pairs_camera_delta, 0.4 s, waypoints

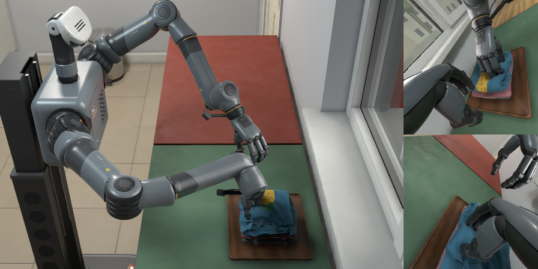R 145 232 1655, 6 82 57, 12 -57 81, 37, tips 17 20 123, 26 73 124, 6 74 125, -15 75 121. L 155 72 1739, 16 86 48, -59 -31 75, 46, tips 17 -16 123, 26 -78 125, 6 -78 125, -15 -78 121. Base. Camera 1224, -1 -81 -58

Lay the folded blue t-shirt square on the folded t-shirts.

R: position x=+0 y=+2 z=+1 grip=-2 thumb thumb_x=+0 thumb_y=+4 thumb_z=-1 index index_x=+0 index_y=-1 index_z=+0 middle middle_x=+0 middle_y=-2 middle_z=-1 ring ring_x=+1 ring_y=-6 ring_z=+0 | L: position x=+0 y=+0 z=+0 rotation rx=+0.1 ry=-0.1 rz=-0.1 grip=-1 thumb thumb_x=+0 thumb_y=+0 thumb_z=+0 index index_x=+0 index_y=+0 index_z=+0 middle middle_x=+0 middle_y=+0 middle_z=+0 ring ring_x=+0 ring_y=+0 ring_z=+0 | base forward=+0 left=+0 turn_left=+0.0
